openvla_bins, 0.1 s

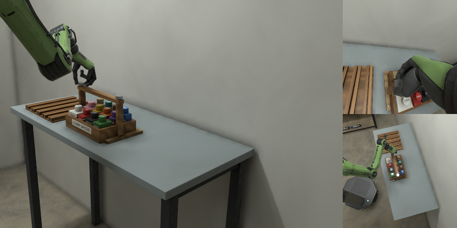R -379 -136 1563, -21 89 41, 96 12 23, 26, tips 14 23 125, 24 62 125, 7 67 125, -10 41 61. Base. Camera 557, 4 -95 -32

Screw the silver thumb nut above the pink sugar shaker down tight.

128 128 128 128 102 109 82 128 127 128 128 129 128 128 129 128 128 128 128 128 128 128
